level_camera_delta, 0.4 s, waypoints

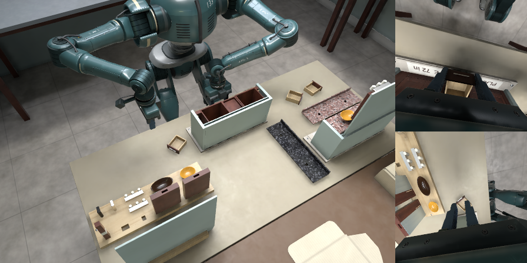R -170 829 644, 0 100 0, -48 0 88, 18. L 101 996 866, 11 98 -18, 87 0 49, 60. Base. Camera 1039, 0 81 59, 100 0 0

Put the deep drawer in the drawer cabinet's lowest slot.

R500500500500500500500 L502499497500500500494
